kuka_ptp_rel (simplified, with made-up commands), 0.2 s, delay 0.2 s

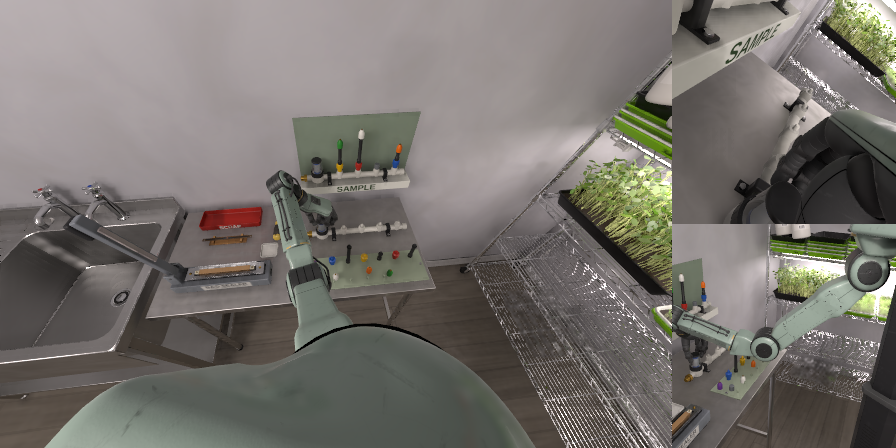R joints -44 39 68 -39 -112 90, 610 336 103, 0 0 -100, 51 -86 0, 36, tips 19 28 149, 30 84 150, 7 82 150, -14 51 68. Torso joints 703. Base. Head 25 51. Camera 99 31 818, 57 27 -78, 42 -91 0

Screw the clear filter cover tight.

PTP_REL {A1 0.03, A2 -2.25, A3 4.26, A4 -0.14, A5 2.17, A6 -6.28}
GRIP(39.6)
SET_thumb({thumb_x -0.3, thumb_y -2.5, thumb_z 0.2})
SET_index({index_x 0.0, index_y 2.4, index_z -0.2})
SET_middle({middle_x -0.1, middle_y 2.2, middle_z 0.0})
